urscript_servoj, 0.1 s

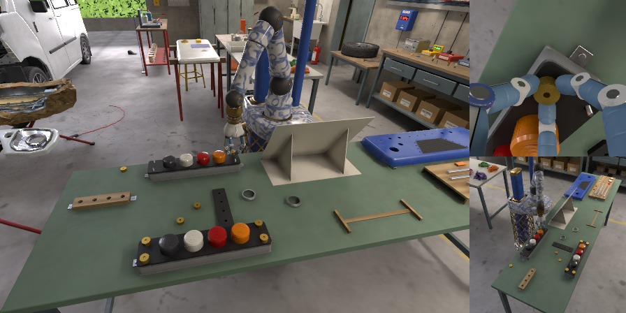R joints 44 24 -10 129 8 27 -63, 274 -283 68, 0 -1 -100, 100 7 0, 18, tips 0 -17 146, 14 9 146, -16 8 147. Torso joints 585. Base. Camera 1221 -478 700, -81 17 -57, 20 98 1
servoj([0.7626, 0.4160, -0.1744, 2.2465, 0.1342, 0.4754, -1.1081])
rq_move(222)
set_thumb([0.000, -0.017, 0.146])
set_index([0.014, 0.009, 0.146])
set_middle([-0.016, 0.008, 0.147])
set_torso([0.585])
set_base([0.000, 0.000, 0.0000])

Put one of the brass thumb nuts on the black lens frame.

servoj([0.6481, 0.4235, -0.2948, 2.2534, 0.2474, 0.4838, -0.7068])
rq_move(248)
set_thumb([0.000, -0.005, 0.141])
set_index([0.003, -0.001, 0.139])
set_middle([-0.003, -0.001, 0.139])
set_base([0.000, 0.000, 0.0004])
